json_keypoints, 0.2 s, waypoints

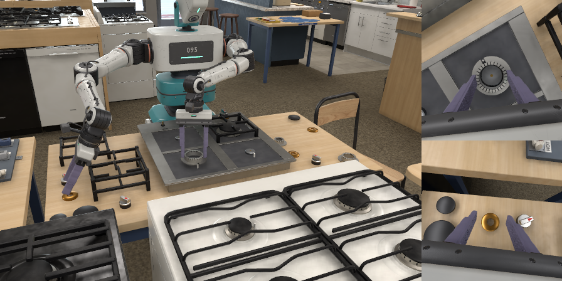R 564 -564 852, -2 -50 -86, -100 4 0, 71. L 543 -114 880, 16 -6 -98, -33 -94 0, 71. Base. Camera 1678 -459 1529, -84 30 -45, 33 94 2
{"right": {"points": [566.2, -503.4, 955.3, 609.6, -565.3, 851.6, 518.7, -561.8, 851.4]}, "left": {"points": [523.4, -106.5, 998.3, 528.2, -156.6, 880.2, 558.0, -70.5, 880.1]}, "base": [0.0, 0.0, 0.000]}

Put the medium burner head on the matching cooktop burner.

{"right": {"points": [566.2, -503.4, 922.8, 609.8, -565.3, 819.1, 518.9, -561.9, 818.8]}, "left": {"points": [523.5, -106.8, 986.3, 530.1, -152.1, 868.1, 556.7, -75.4, 868.1]}, "base": [-0.4, 0.0, 0.000]}
